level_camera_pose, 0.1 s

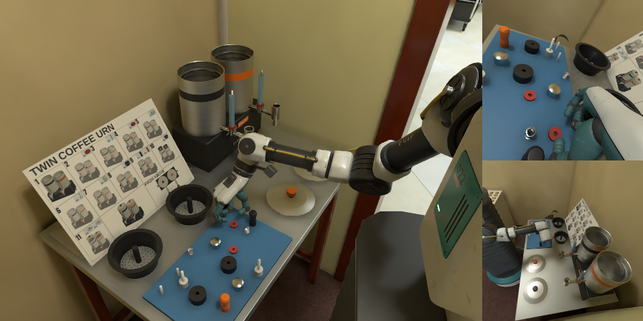R -20 794 692, 10 98 -18, -86 0 -51, 21, tips 16 22 106, 17 72 108, 6 43 74, -10 40 66, -21 39 60. Base. Camera 833, 0 64 77, 100 -1 0
R495699423510598482414500449021t500500500i500500500m500500500r500500500l500500500 B500500500

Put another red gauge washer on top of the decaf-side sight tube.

R495699424510598482414500449021
